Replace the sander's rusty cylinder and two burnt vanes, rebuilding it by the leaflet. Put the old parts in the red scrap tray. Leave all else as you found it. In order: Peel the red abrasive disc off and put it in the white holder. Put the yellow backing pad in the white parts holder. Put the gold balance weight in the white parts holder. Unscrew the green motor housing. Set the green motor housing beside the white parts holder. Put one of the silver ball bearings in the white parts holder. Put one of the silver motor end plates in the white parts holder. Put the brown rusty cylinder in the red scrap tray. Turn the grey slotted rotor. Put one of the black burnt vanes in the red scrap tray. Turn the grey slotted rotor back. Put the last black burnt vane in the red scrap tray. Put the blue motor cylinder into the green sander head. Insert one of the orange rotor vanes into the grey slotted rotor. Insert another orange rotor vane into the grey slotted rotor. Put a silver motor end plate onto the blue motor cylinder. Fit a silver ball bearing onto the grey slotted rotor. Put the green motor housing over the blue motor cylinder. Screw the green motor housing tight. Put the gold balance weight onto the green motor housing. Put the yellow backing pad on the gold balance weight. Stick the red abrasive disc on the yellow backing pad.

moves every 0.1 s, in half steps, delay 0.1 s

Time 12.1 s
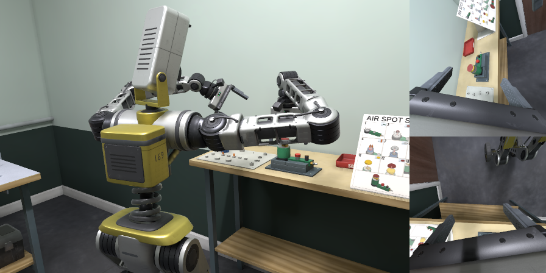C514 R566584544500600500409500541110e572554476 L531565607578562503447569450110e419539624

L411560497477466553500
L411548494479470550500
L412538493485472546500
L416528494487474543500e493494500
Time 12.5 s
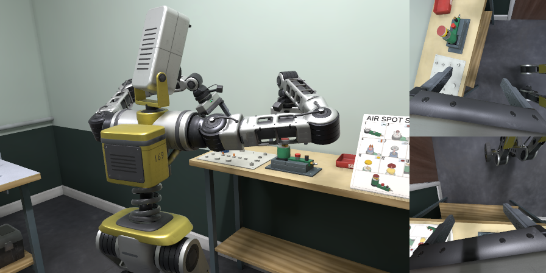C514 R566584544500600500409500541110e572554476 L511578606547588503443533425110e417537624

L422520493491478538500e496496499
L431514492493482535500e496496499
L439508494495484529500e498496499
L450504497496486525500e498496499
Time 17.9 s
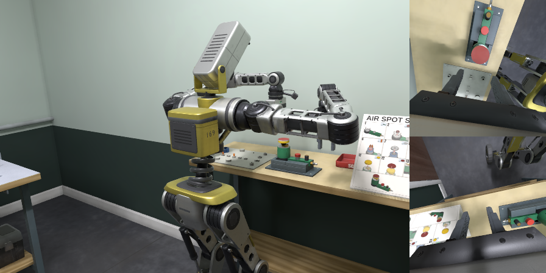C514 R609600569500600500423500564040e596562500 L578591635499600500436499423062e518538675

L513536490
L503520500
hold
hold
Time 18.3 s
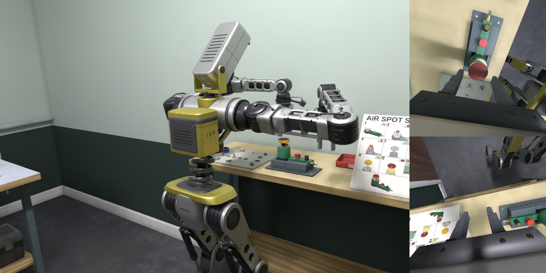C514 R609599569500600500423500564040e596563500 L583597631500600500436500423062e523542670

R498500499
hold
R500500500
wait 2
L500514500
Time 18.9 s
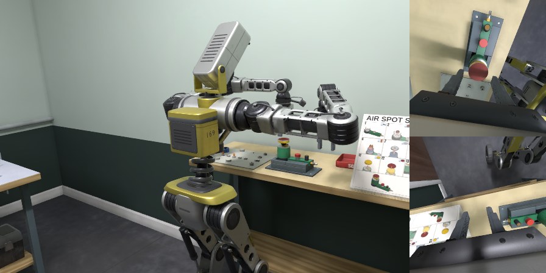C514 R609599569500600500423500564040e596563500 L583597631500600500436500423062e523542670

L500524500
L500526500
L498524499
L498514499
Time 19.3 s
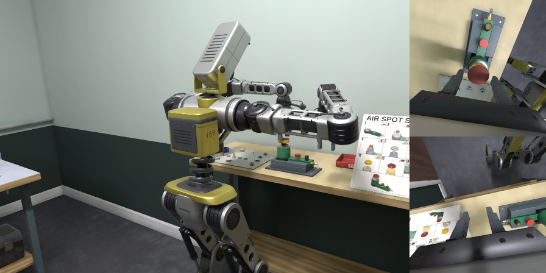C514 R609599569500600500423500564040e596563500 L583602631500600500436500423062e523544671

L500504500
hold
L500500500500500500495
hold
L500500500500500500495
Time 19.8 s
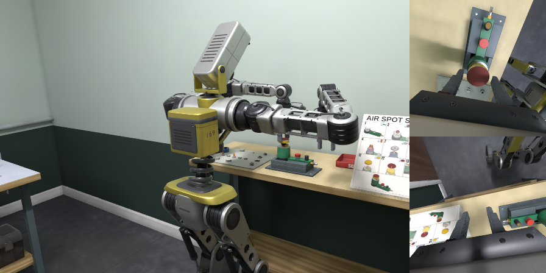C514 R609599569500600500423500564040e596563500 L583603631500600500436500423057e523545671

hold
L500500500500500500495
hold
L500500500500500500495
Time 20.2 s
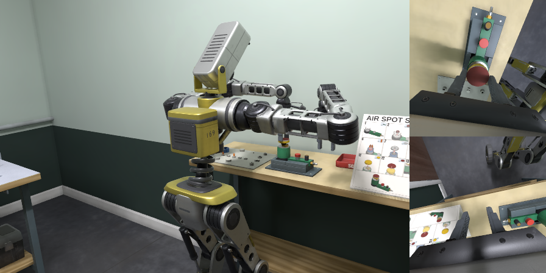C514 R609599569500600500423500564040e596563500 L583603631500600500436500423049e523545671

hold
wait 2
L499482504
L494466511
L480474530e477482525
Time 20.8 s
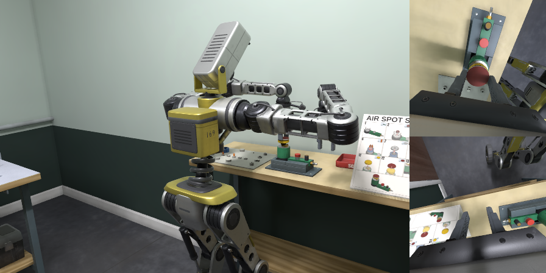C514 R609599569500600500423500564040e596563500 L583601632500600500436500423049e523545671

L463498552e459488547
L450516575
L440528590
L436534595
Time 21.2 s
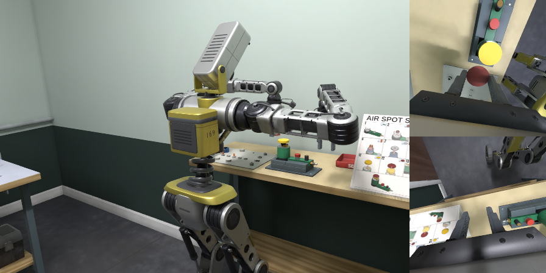C514 R609599569500600500423500564040e596563500 L574601645500600500436500423049e514542681

L434536594e418516563
L435536596e419512553
L435534596
L436534595
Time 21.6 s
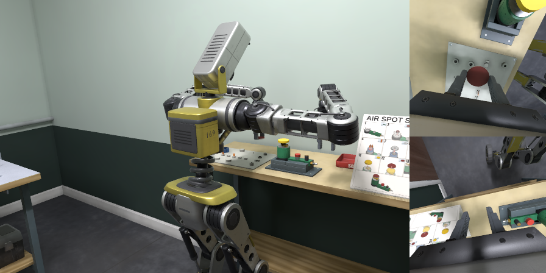C514 R609599569500600500423500564040e596563500 L559609667500600500436500423049e496546695

L438536589
L452546572
L468562549
L485574524e485528506
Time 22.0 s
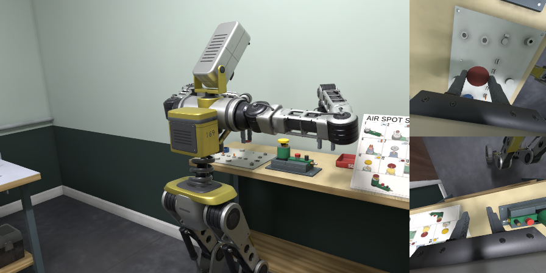C514 R609599569500600500423500564040e596563500 L547619684500600500436500423049e479552702

L495576506e502528501
L500562500e511526499
L501542498
L500522500
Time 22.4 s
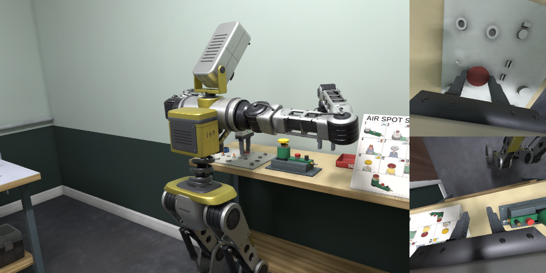C514 R609599569500600500423500564040e596563500 L546633686500600500436500423049e478559703

L500508500500500500513
hold
hold
hold
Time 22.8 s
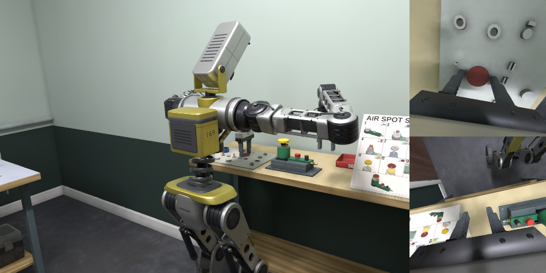C514 R609599569500600500423500564040e596562500 L546635686500600500436500423062e479560702

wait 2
R499502520507502508460 L500478500
R498502544513502516500 L500454500
R495504573521500525500 L500430500
R492506599529500534500 L506414492
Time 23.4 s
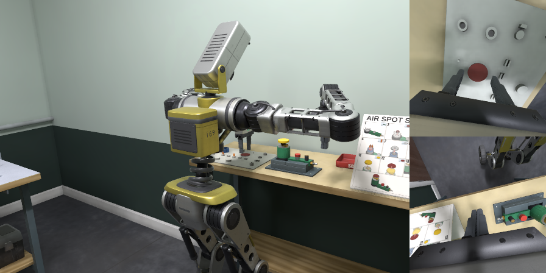C514 R609600576492599507424489564000e598561502 L546629686500600500436500423062e478558703

R491506616536500542500 L526422462e526458490
R491504622537500543500 L547440430e560462479
R491508616535500539500 L561454413
R484514605532500534500 L565462404500500500503
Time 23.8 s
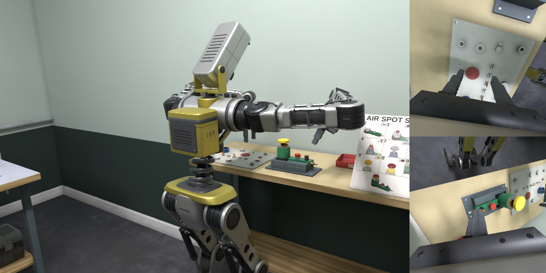C514 R606601601462588530433452556000e606556513 L553612675500600500436500423062e483550700

R473530581521502522500e523496547 L568466400
R466542558511502509500e517498537 L568468400
R470538537506500502500 L568466400
R478528521 L567466402e577480431
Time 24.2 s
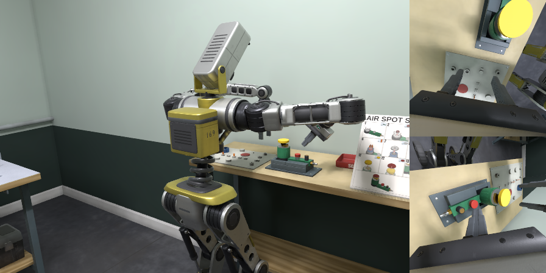C514 R600608617451577541441436550000e612554524 L568605653500600500436500423065e503546690

R488514508 L562468408e569480427
L554476418e559488430
L538492443
L522508469
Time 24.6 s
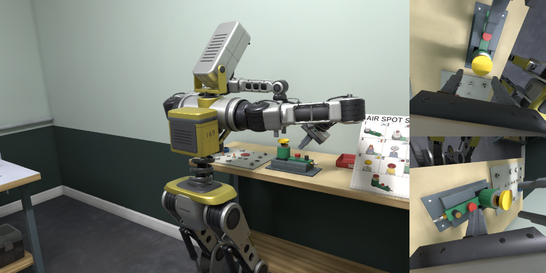C514 R598611619451577541441436549000e613555527 L581599634499600500436500423065e520542674

R499502502 L510510488
hold
hold
hold
hold
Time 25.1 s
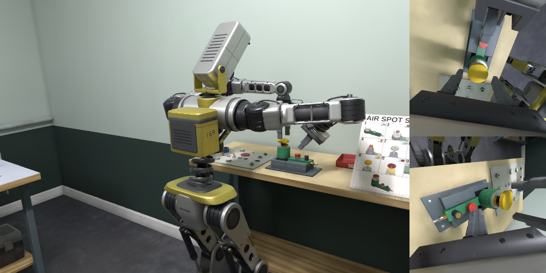C514 R598611619451577541441436549000e613555527 L583600631500600500436500423065e523543670

R493510502 L499516502
R487522507 L499530502
R487524507 L499532502
R491520505 L499528502
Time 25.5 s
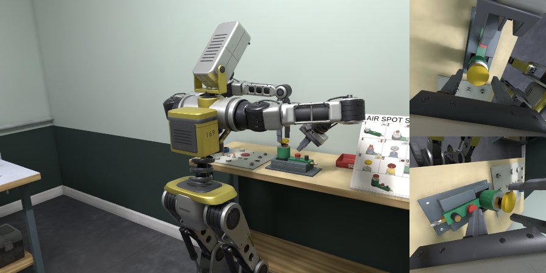C514 R596614620451577541441436549000e613555528 L583604632500600500436500423065e523545671

R494518501 L499516502
R498516499 L500506500500500500475
R500514500
R500520500
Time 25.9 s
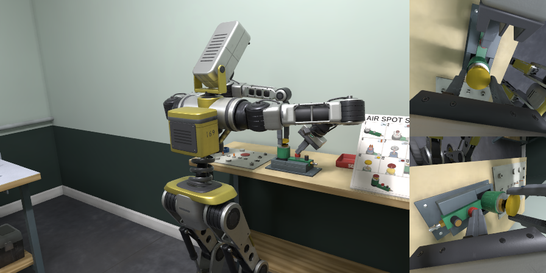C514 R595617620451576542441435549000e614556528 L583607632500600500436500423049e523547672

hold
hold
R500520500497500500500
L502500501
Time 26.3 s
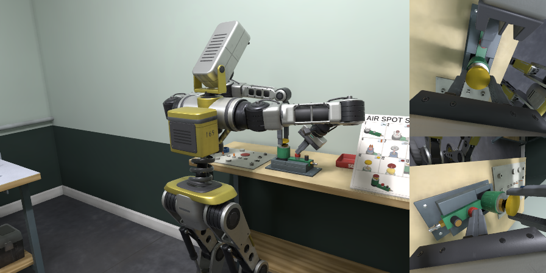C514 R595617620450576542441435548000e614556528 L583607632500600500436500423049e523547672

hold
hold
L502492501
L502486501
L502480501
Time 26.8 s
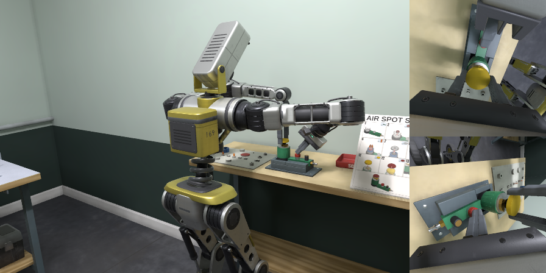C514 R595617620450576542442435548000e614557528 L583606631500600500436500423049e523547672

L502484501
hold
hold
L502500501
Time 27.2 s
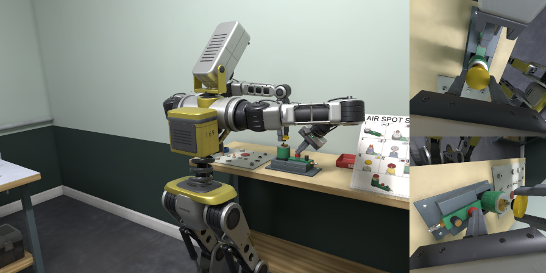C514 R595617620450576542442435548000e614557529 L583603631500600500436500423049e523545671

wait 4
L503502503
hold
L503502503
hold
hold
R504502495 L498488509
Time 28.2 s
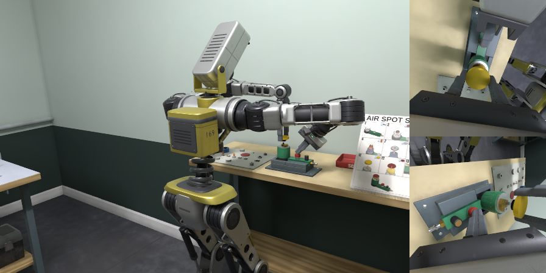C514 R595617620450576542442435548000e614557529 L583603632500600500436500423049e523545671

R509482489 L492478522
R513460477500492490500 L479490548e469486534
R515452463505478478500 L466512570
R518464440509458464500 L460526591
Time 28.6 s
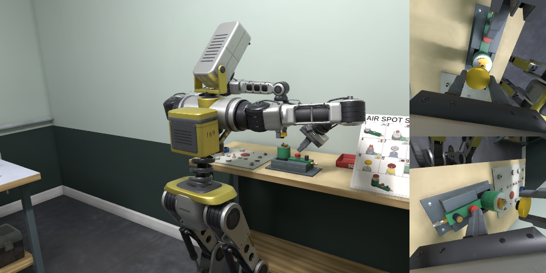C514 R597612618451577540438437547000e613556526 L581601637500600500436500423049e519543675

R520478418509440451540 L455532603
R520480405506428445540 L451532605
R521480401501420444540 L451532605e432514553
R523480398496414448530 L454532604e433512544
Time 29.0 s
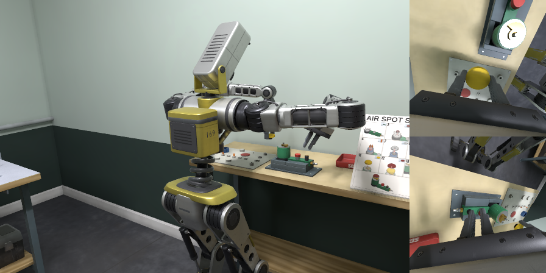C514 R601606601466590528408462510028e607556515 L571607659500600500436500423049e505547690

R523480398492412452500 L458534597e437514536
R521480404487414459500 L466548573
R519482413484422466500 L479564545
R514488435485442477500 L490576522
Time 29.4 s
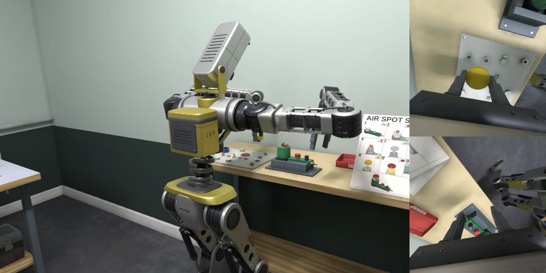C514 R606601579489599510414495450058e600560504 L561616679500600500436500423049e492551698

R508492458490462487500 L498576506
R504496480495482493500 L502562501
R502500494497496497500 L503542500
R501500498 L500522500
